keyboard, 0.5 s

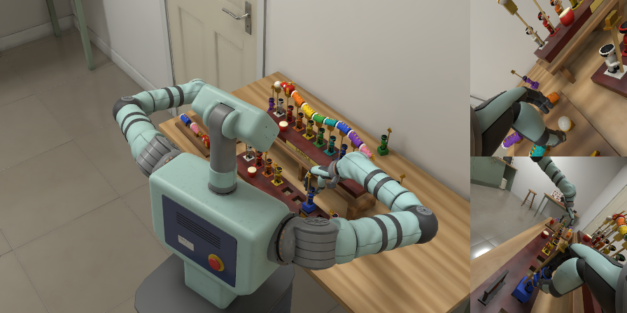R 217 1275 1259, -23 97 -6, -58 -8 81, 14, tips 13 27 104, 20 53 105, 6 53 104. L -61 1302 1618, -3 100 -3, -84 -4 -55, 42, tips 12 -12 105, 20 -67 105, 6 -67 106. Base. Camera 1381, -1 67 74, 100 2 0

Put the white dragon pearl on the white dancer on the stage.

R> a1 f8 s3 i5 l1 x14 L> x1
